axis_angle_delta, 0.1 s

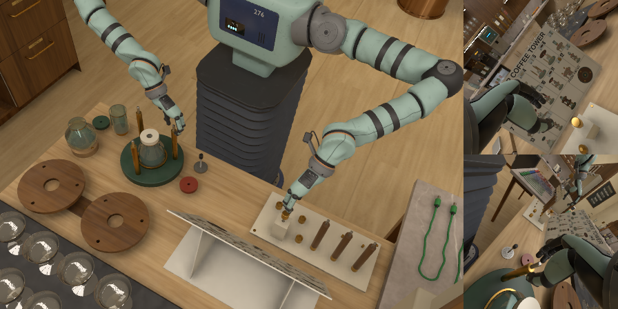R 358 -72 183, 0 0 -100, 21 98 0, 31, tips 13 17 104, 17 62 105, 3 61 105. L 421 357 230, 0 0 -100, -98 21 0, 30, tips 10 -18 104, 17 -61 106, 3 -61 105. Base. Camera 1005 438 1115, -56 -26 -79, -51 85 8

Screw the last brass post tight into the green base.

right position: 0.0 -1.0 3.4; rotation: -0.02 0.02 -1.00 2.5; gripper: 3.2; thumb: 0.0 0.0 0.0; index: 0.0 0.0 0.0; middle: 0.0 0.0 0.0
left position: 0.0 0.0 0.0; gripper: 3.0; thumb: 0.0 0.0 0.0; middle: 0.1 0.0 0.1
